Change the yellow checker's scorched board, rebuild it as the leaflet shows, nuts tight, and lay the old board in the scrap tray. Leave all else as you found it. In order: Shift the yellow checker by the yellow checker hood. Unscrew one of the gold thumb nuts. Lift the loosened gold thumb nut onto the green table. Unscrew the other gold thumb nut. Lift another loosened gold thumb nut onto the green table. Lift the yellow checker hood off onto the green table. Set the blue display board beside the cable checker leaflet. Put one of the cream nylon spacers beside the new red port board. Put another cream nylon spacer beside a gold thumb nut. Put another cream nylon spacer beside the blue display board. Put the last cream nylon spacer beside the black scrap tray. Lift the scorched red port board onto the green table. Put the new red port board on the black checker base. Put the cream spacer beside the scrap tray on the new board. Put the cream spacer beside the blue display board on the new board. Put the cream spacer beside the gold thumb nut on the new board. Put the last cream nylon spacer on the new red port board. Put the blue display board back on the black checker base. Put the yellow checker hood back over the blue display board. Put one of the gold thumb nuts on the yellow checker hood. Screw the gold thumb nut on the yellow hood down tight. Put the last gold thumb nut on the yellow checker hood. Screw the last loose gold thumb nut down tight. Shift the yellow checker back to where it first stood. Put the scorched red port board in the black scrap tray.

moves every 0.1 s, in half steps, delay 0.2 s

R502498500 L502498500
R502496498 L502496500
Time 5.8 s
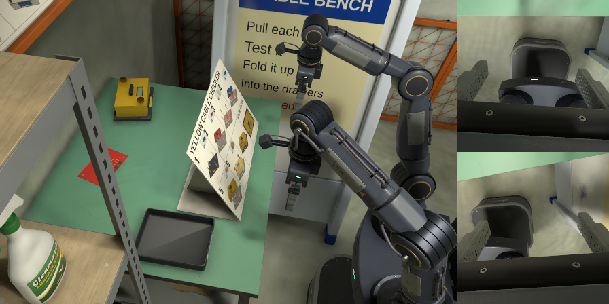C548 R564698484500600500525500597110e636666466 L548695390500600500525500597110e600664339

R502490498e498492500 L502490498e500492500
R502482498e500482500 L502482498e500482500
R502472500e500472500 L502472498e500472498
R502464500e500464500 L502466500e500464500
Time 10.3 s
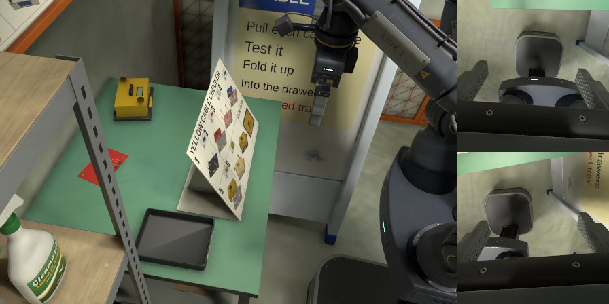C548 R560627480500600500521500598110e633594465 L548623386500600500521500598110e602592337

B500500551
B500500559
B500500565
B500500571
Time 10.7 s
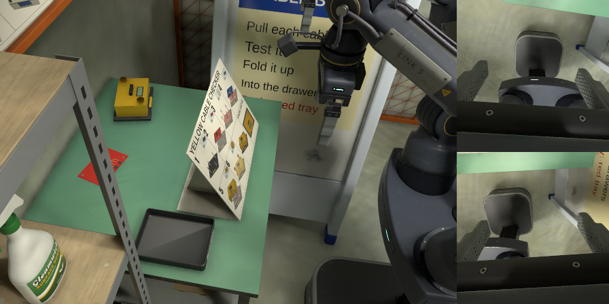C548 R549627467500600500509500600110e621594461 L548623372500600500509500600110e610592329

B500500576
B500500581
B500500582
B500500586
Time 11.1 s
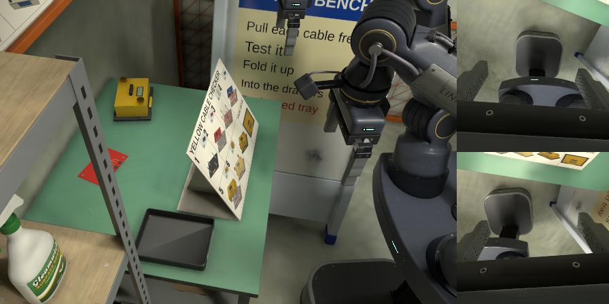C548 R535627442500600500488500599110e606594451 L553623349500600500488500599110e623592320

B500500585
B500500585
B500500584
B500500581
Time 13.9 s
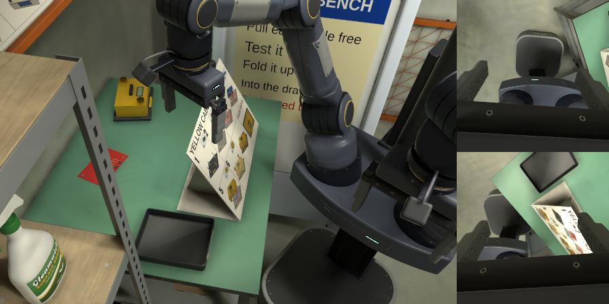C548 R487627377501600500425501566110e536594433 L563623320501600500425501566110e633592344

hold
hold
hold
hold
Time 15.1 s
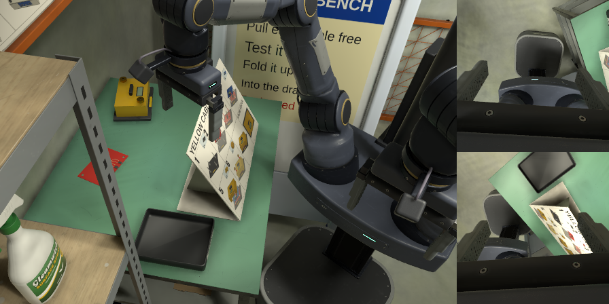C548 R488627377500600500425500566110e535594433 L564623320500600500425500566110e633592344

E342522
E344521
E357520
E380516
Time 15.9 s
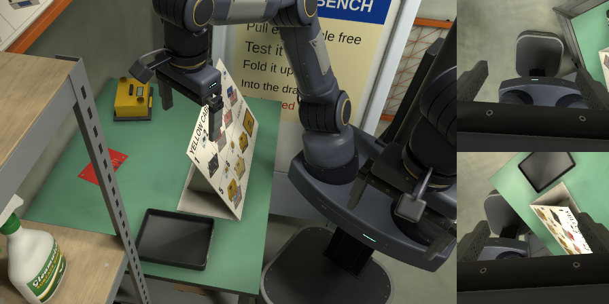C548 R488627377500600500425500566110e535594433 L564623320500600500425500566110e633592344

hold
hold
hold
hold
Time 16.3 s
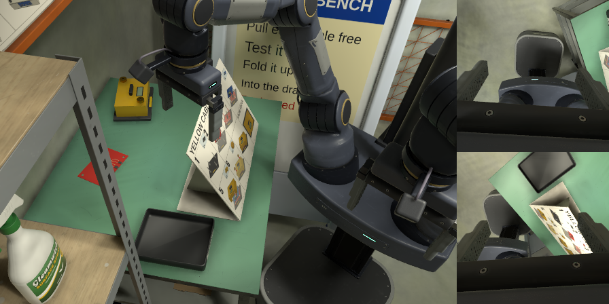C548 R488627377500600500425500566110e535594433 L564623320500600500425500566110e633592344

R496508524501504502500
R488520550499506503500
R480530578499510503500
R476536593500512504500
R473540601500514504500
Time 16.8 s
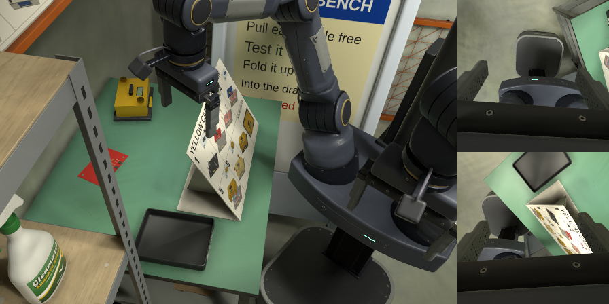C548 R484632388499600500428499570110e538593440 L564623320500600500425500566110e633592344

R473540601498514505500
R473540601498514505500
R474542603500514504500
R473540601500514504500
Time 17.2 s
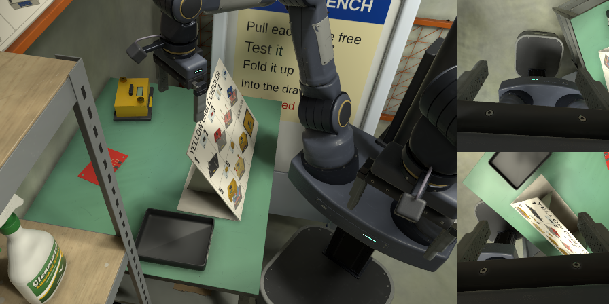C548 R478641409495600499436498577110e544592453 L564623320500600500425500566110e633592344

R473540601498514505500
R475540601499514507500
R474540603501514506500
R473540601500514504500
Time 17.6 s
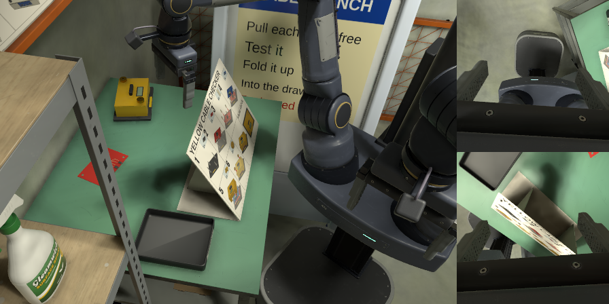C548 R472650431491600499444496583110e550591459 L564623320500600500425500566110e633592344

R473540601498514505500
R475540601498514505500
R475540601498514505500
R472542604498514505500
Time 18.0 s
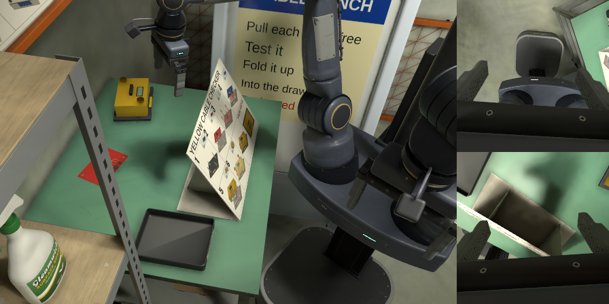C548 R466659452488599499453496588110e551591459 L564623320500600500425500566110e633592344

R473540601498514505500
R475540601498514505500
R475540601499514507500
R474540603499514507500
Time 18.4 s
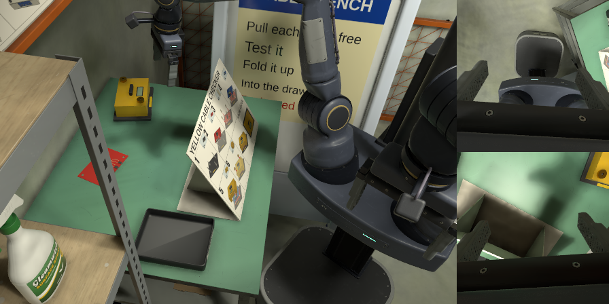C548 R461667470486599498461496592110e544592456 L563623320500600500425500566110e633592344

R473540601498514505500
R473540601498514505500
R472540600498512505500
R474540603498514505500
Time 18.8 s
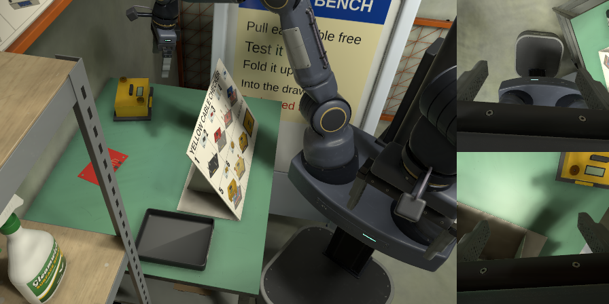C548 R454676492482598498471497596110e530598454 L563623320500600500425500566110e633592344

R475542601498514505500
R474544599496514506500
R474548594496514506500
R478560584496514506500
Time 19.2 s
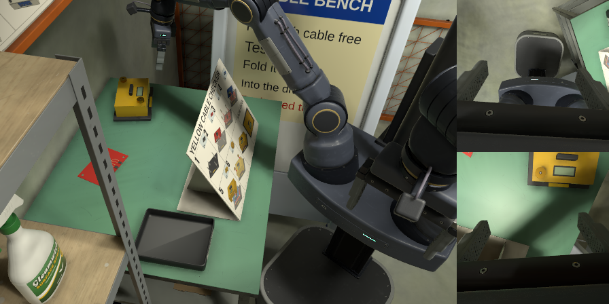C548 R448686516478598498482498598110e516610461 L564623320500600500425500566110e633592344

R483572566498512505500
R488572541498510505500
R494556516497508504500
R499532503
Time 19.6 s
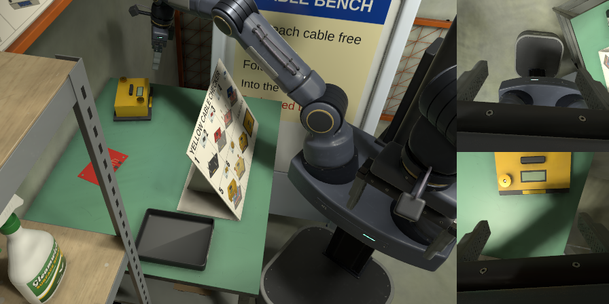C548 R444701528475597498490500599110e508624471 L563623320500600500425500566110e633592344

R502510499501502502500
hold
hold
hold
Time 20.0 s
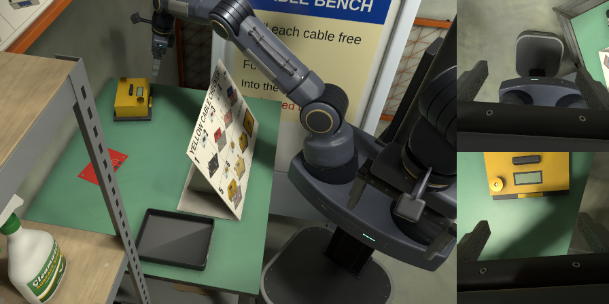C548 R444704528474597498491500600110e508625472 L564623320500600500425500566110e633592344

hold
R504496500
hold
R504496500
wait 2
R503498501509462500500
R503498501519426502500
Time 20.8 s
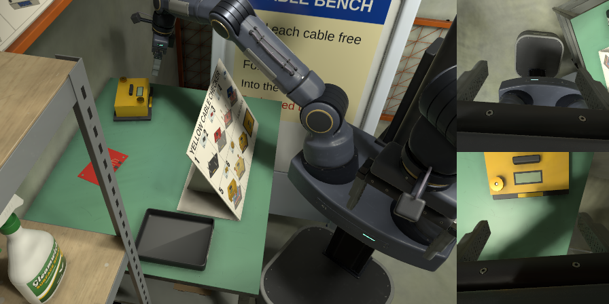C548 R444703528474597498491500600110e508625472 L564623320500600500425500566110e633592344

R503498501523408502500
R504496500525408501500
R504496500526408503500
R502498499521414503500e504500505
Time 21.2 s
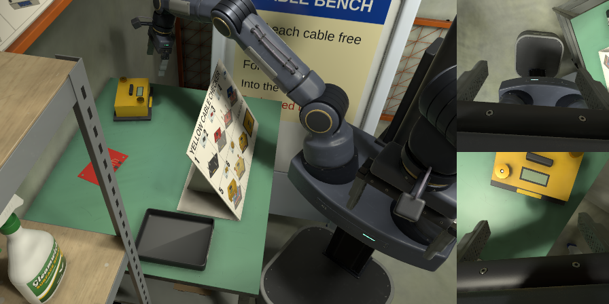C548 R444703528475597497443487581110e510624474 L564623320500600500425500566110e633592344

R503498501514444502500
R503498501505480502500
hold
R504498498500500500500
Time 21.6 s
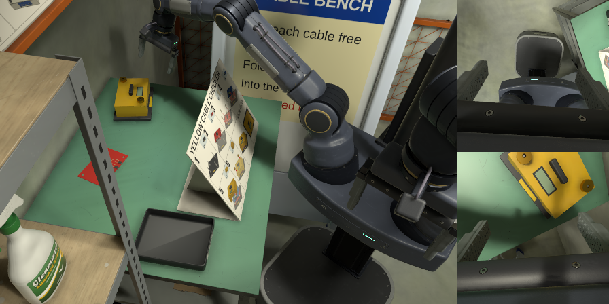C548 R444703528474597498412477542110e510624475 L563623320500600500425500566110e633592344

R499498498500504500460
R479504497495522503460
R455512493488542508460
R428524488480566509500
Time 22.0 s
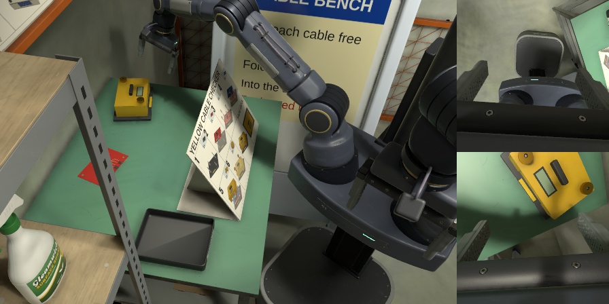C548 R444703528474597498413477544110e510625475 L564623320500600500425500566110e633592344

R414532488476580509500
R416552487472588507465
R432566488470586503500
R461564492474572501500
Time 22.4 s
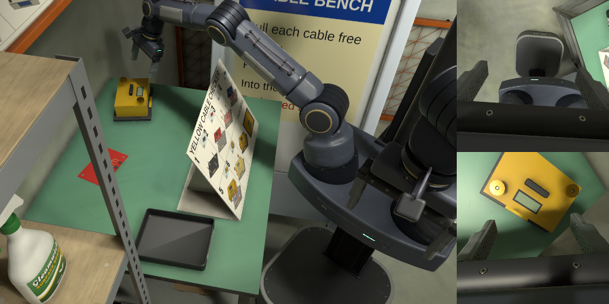C548 R426711526467594498454486588070e502638475 L563623320500600500425500566110e633592344

R483552497479552501500
R498528501487530502500
R503508501
hold
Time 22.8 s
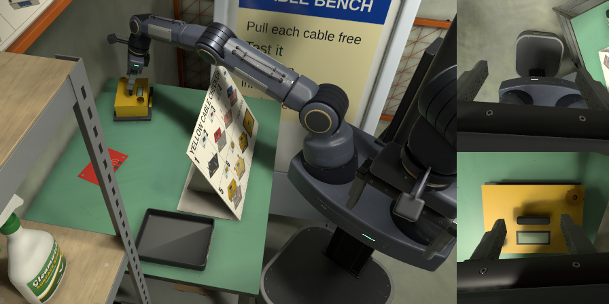C548 R420722525467594497490500600064e498650477 L564623320500600500425500566110e633592344

R502498499
hold
hold
hold
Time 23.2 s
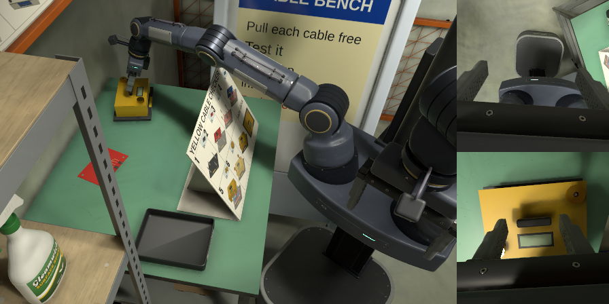C548 R420723525466594497492500600064e498650477 L564623320500600500425500566110e633592344

R504512500
R503526501
R503534501
R503528501
R504514500
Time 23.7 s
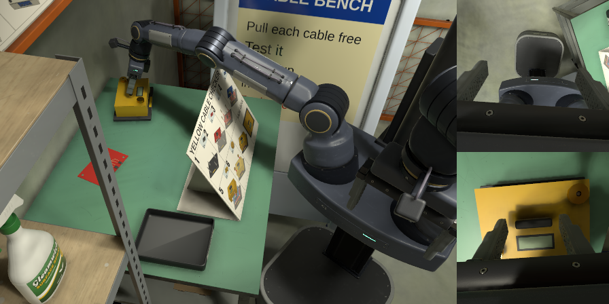C548 R420727525466594497492500600064e498653478 L564623320500600500425500566110e633592344

R504504500
hold
R503498501500500500460
R503498501500500500460
R503498501500500500460
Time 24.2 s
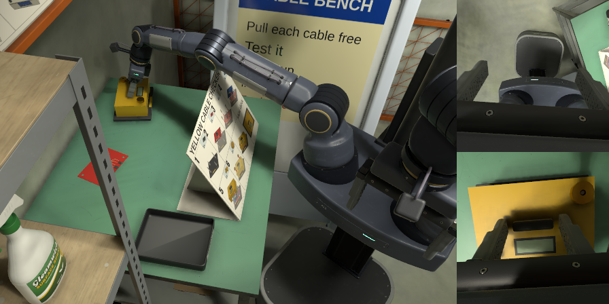C548 R420729525466594497492500600064e498654478 L564623320500600500425500566110e633592344

hold
R504496498500500500460
R504496500500500500490
R504496500500500500490
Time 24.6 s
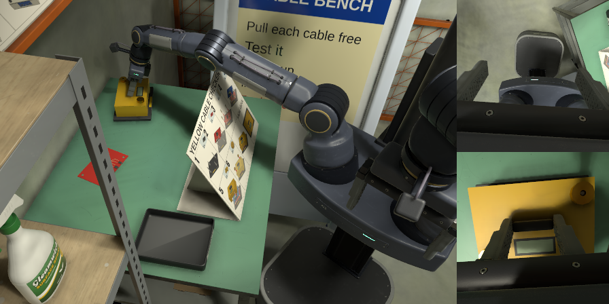C548 R420730525466594497492500600049e498654478 L563623320500600500425500566110e633592344

R504496500500500500490
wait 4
R504488500
R507480497
R523468483
R547456464
R568452443e519386447
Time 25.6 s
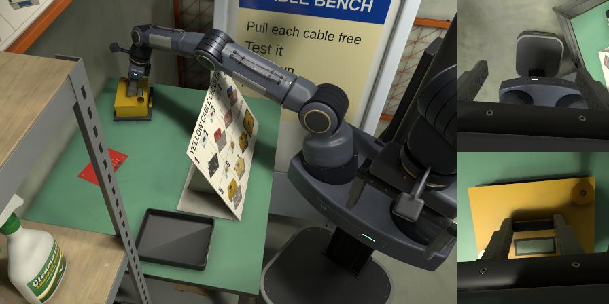C548 R421730524467594497492500600049e498650476 L563623320501600500425500566110e633593344

R578454432
R580448435
R581460437
R574480445
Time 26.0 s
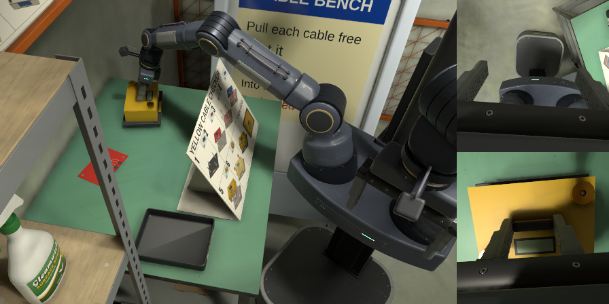C548 R436726511467594497492500600049e503628466 L563623320500600500425500566110e633592344

R559502452498500501500
R534502473
R514494491
R502486504
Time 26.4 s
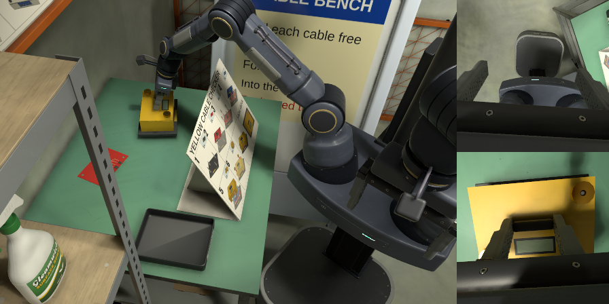C548 R448728502468595497492500600049e509619463 L563623320500600500425500566110e633592344

R500500504502500504515
R500498500501500502500
hold
hold
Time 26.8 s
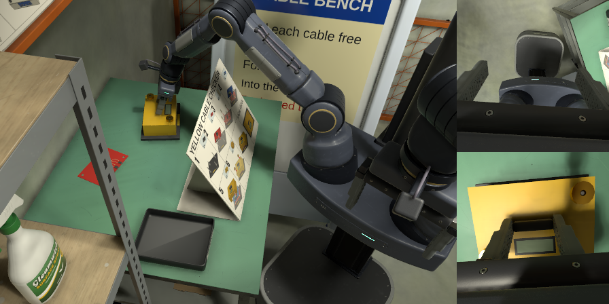C548 R448730502467594497492500600049e508620464 L564623320500600500425500566110e633592344

hold
hold
hold
hold
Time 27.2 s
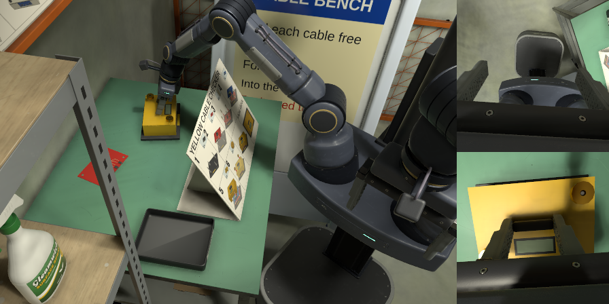C548 R448730502467594497492500600049e508620464 L564623320500600500425500566110e633592344

hold
hold
hold
hold
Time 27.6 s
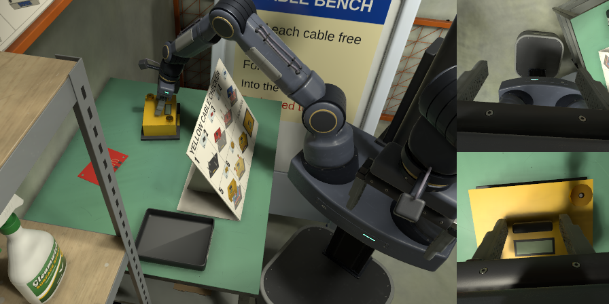C548 R447729502467594498492500600064e508620464 L563623320500600500425500566110e633592344

hold
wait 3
R504498500
hold
hold
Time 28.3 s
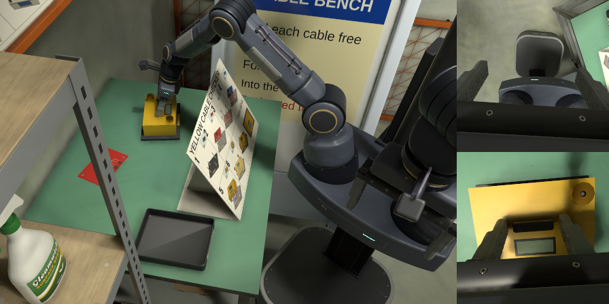C548 R448730501467594497492500600064e508620464 L564623320500600500425500566110e633592344

hold
R502484499
R502470499
R503462501
R504462500500506500474
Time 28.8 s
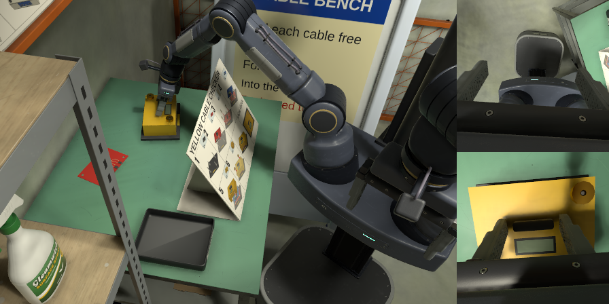C548 R448728501467594497492500600064e509618463 L563623320500600500425500566110e633592344

R504464500497538504500
R506470495494574507500
R511480490491592509500
R515486489491594509500e493490430
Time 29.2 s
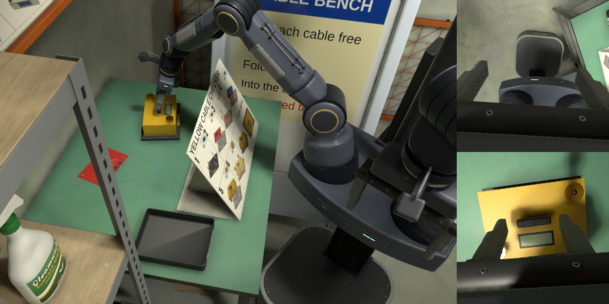C548 R448720501465594505519502598064e512613458 L564623320500600500425500566110e633592344

R518492487488594508500e485500418
R518494482487596506500e480512412
R520496482485596505500e477522414
R522498481482596504500e475532415
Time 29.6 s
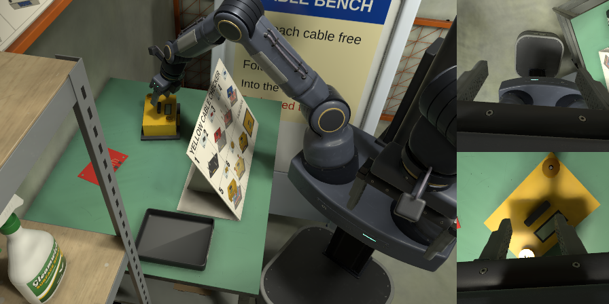C548 R451718498469593520576512564038e510613442 L563623320500600500425500566110e633592344

R522500481481596502500
R521502479479594501500
R520506477479592501500
R522510476476594500500
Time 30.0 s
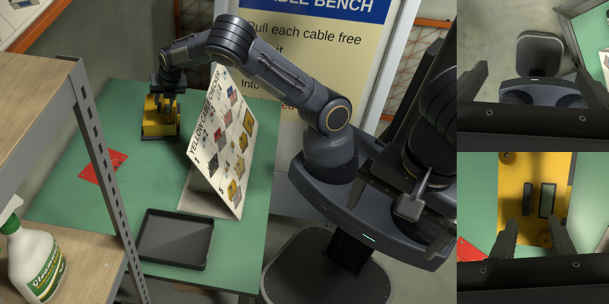C548 R455719494483595524598518500038e504620427 L563623320500600500425500566110e633593344

R518514478474592501500
R517518481473592499500
R513522485472588498500e472540516
R510522489472580498500e474536524
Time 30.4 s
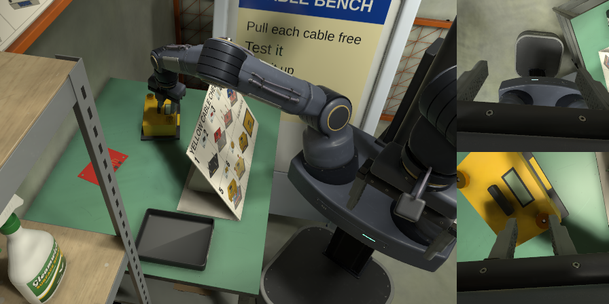C548 R458721489495599515580513442038e500628423 L564623320500600500425500566110e633593344

R506512495481550498500
hold
R502496499498502501500
R502498499
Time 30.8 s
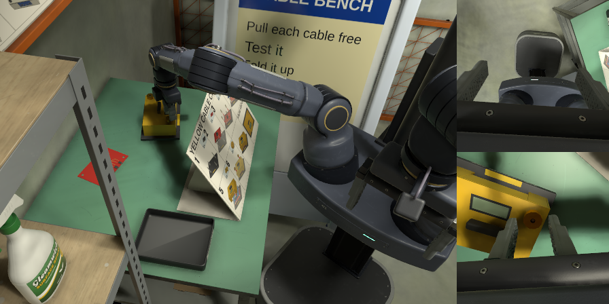C548 R460725487501600500545500411038e496633427 L563623320500600500425500566110e633592344

R502500499
R503510501
R502520499
R502526499
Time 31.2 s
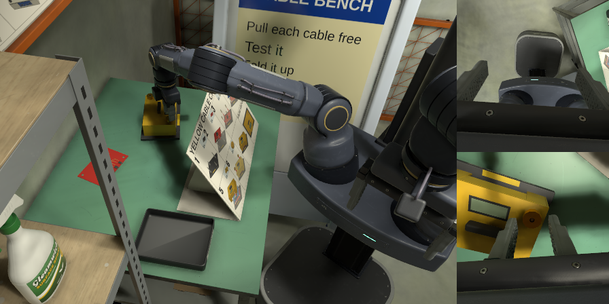C548 R459725487500600500545500411038e496633427 L564623320500600500425500566110e633592344

R502524499
R503514501501500502500
hold
hold
